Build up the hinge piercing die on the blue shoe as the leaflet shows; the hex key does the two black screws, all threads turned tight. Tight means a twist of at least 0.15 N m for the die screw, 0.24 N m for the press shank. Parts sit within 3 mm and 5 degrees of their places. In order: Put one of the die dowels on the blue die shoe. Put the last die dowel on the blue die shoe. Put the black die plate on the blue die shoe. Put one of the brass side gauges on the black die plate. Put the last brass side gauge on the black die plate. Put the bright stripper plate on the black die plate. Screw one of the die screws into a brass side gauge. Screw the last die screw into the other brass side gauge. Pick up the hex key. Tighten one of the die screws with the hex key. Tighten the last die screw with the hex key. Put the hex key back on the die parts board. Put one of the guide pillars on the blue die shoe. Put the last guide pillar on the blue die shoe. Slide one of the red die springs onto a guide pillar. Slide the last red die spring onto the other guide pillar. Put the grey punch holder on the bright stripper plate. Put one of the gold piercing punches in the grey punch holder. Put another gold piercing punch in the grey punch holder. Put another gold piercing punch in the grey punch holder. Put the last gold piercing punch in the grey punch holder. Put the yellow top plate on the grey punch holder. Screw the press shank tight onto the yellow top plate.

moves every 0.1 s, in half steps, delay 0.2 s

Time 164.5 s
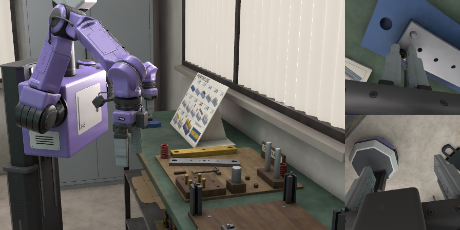C515 R470600521500600500474500403094e422517584 L469643809501600499440501580012e399580763

L501508499500524500500
L500506500500568500500
L500506500499610501500
L500504500499634501500
L500504500499644501500
L500504500500646500500
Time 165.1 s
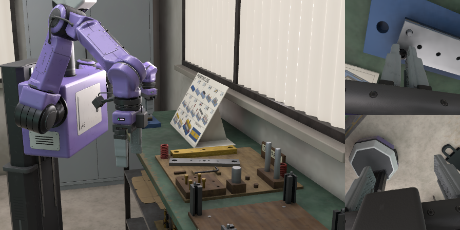C515 R470601521500600500474500403094e422518584 L469643809501600499464501593012e399579763

L501504499500648500500
L501504499500648500500
L501504499499648501500
L501504499499648501500
L501504499500648500500
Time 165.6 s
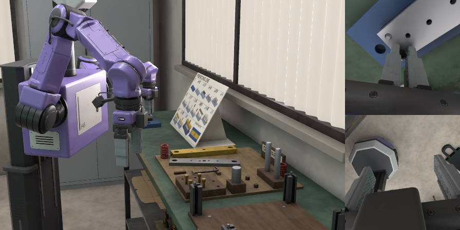C515 R470600522500600500474500403094e422518584 L469643809499600499560501580012e400576763

L501504499500648500500
L501504499500646500500
L501504499500646500500
L501506499500648500500
L501504499500648500500
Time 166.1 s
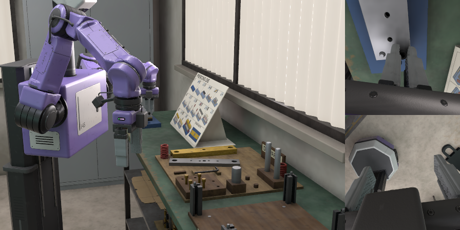C515 R470600522500600500474500403094e422518584 L469643809499600500600501491012e401573763

L501504499500648500500
L501504499500648500500
L500504497500648500500
L500506497500648500500
L500504497501648501500
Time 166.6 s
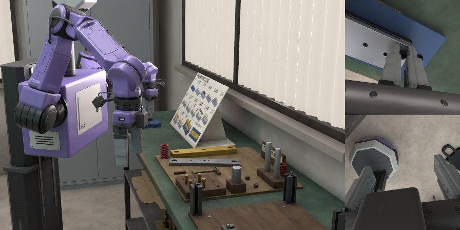C515 R470601521500600500474500403094e422518584 L469643809500600501545501411012e401571763

L500504497501648501500
L500504497499648501500
L500504497499646501500
L500504497499646501500
L500506497500648500500
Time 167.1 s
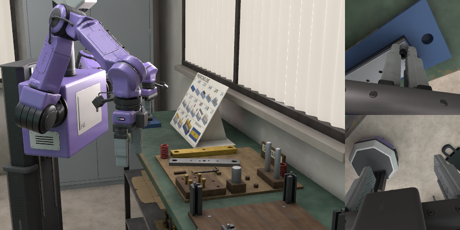C515 R470600522500600500474500403094e422518584 L469643809501600502447502415012e400570762

L500504497500648500500
L499504499500648500500
L499504499499624501500
L501504499499580501500
L501504499
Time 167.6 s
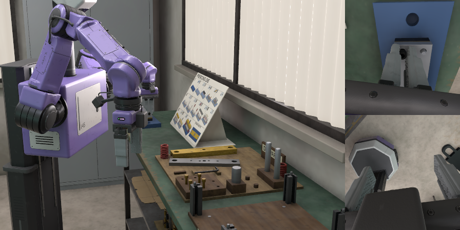C515 R470600522500600500474500403094e422518584 L469643809502600500400502500012e401569762

hold
L501504499500504500500
hold
hold
hold
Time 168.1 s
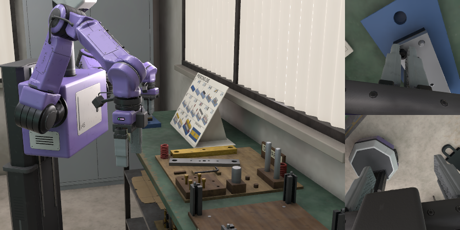C515 R470600521500600500474500403094e422518584 L469643809501600500406502534012e401568762

R506502503499498501500
R515506511497496506500
R532512522497490511500e518508499
R551520537495484518500e528514495
R570532555492476524500e539518492
R589542576488470528500e551526494
R605550599486464529500e560532497
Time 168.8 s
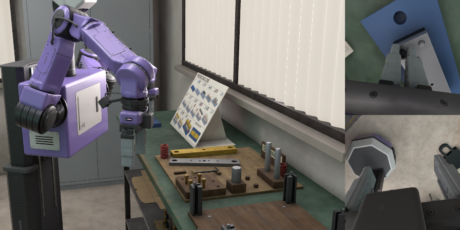C515 R474602524495600498479497402094e424519584 L469643809502600500406501535012e401568762

R617558624486460526500e565538497
R621564649485458522500e569546499
R622566676487456515500e569550499
R619564700491458508500e568556500
R610556720496460498500e565558500
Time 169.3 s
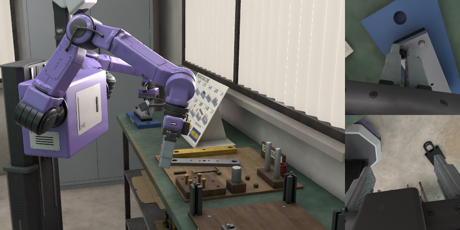C515 R494612544478596486504486401094e436525584 L469643809501600500406501535012e401568762

R597544729503466492500e561560501
R583528731509474483500e555560501
R570510724516484479500e550560501
R560492706522492477500e544556500
R549478680526500478500e537550501
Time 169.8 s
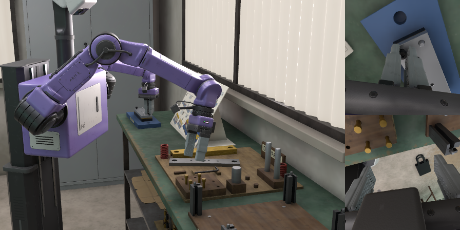C515 R515623587482596476530483406094e450537584 L469643809501600500406501535012e401568762

R541470653526506481500e530546500
R533468622526510484500e526540498
R527468595523510487500e520534498
R523474566519510491500e514526498
R515480543513508493500e509516498
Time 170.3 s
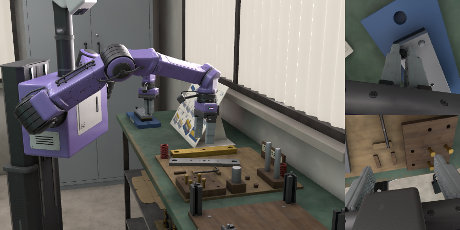C515 R525619623496600491529493405094e457548585 L469643809501600500406501535012e401568762

hold
hold
hold
hold
R500518497500500500460 L501504499500500500510
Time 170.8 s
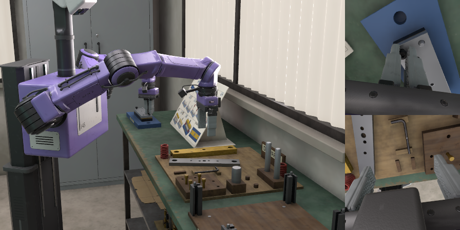C515 R528615632500600500524500403094e459551585 L469643809501600500406501535012e401568762

R499536496500500500460 L501502499500500500508
R496562493500500500460
R492580488500500500466 L500496500
R491598484 L499488499
R492610483e516532482 L500476497
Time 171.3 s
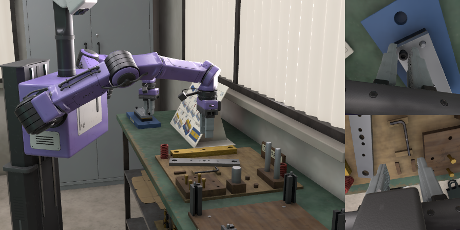C515 R528620631500600500524500403046e460552584 L469644809501600500406501535020e401568762

R494608484 L505460490
R495598486 L511448479500498500500
R493578490 L523448454499492501500
R495558494 L537452431499484501500e502476493
R497534497 L552454403499476501500e503478494
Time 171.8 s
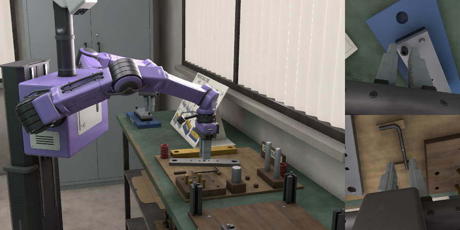C515 R527640628500600500524500403021e462558581 L470639807502600500406501534020e400566762

L564450384500472500500e507480496
L569448368500470500500e513484499
L572446363500470500500
L572446360499470501500
L575444360497470500500
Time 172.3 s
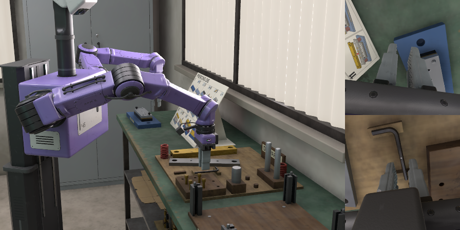C515 R526648628500600500524500403021e464561581 L480629789501600500402501520020e401562760

L573446361497470500500
L573446364497470500500
L567450372499472501500e578510520
L560454385499474501500e580508516
L549464406500480500500
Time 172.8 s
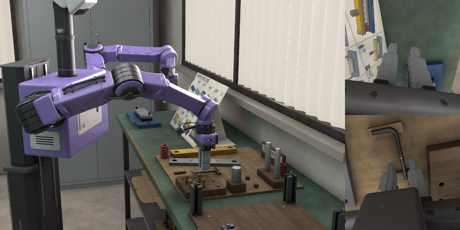C515 R526648628500600500524500403021e463561581 L495618761501600500400501499020e410562763

L538472427499484499500e559520511
L526480451499490499500e545528510
L517488468
L509492483500496500500
hold
